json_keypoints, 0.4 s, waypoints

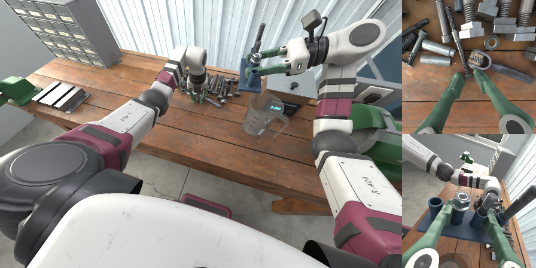R 499 -7 280, -9 93 -36, 99 10 0, 53. L 575 182 15, -1 0 -100, 26 -97 0, 20. Camera 115 20 505, 49 15 -86, 30 -95 0
{"right": {"points": [509.9, -118.9, 322.5, 462.4, -11.1, 279.4, 535.1, -3.8, 279.6]}, "left": {"points": [576.8, 182.3, 134.7, 580.3, 162.6, 14.7, 569.9, 201.2, 14.7]}}

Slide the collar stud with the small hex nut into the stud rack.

{"right": {"points": [509.7, -119.4, 324.4, 466.9, -11.1, 281.3, 530.4, -4.7, 281.5]}, "left": {"points": [576.5, 182.3, 131.6, 578.4, 166.8, 11.6, 570.4, 196.6, 11.6]}}
